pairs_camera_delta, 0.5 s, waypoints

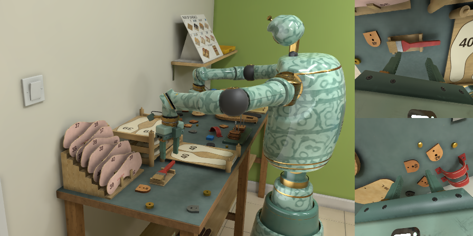R 98 -49 2052, -15 91 40, -66 21 -72, 58. L -31 136 1388, -3 95 30, 66 -21 72, 62. Base. Camera 645, 2 -95 -30

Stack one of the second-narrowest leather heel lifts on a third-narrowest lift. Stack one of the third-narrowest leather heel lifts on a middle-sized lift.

R: position x=+0 y=+0 z=+0 | L: position x=-47 y=+24 z=-51 rotation rx=+1.4 ry=-53.5 rz=-16.9 | base forward=+0 left=+0 turn_left=+0.0
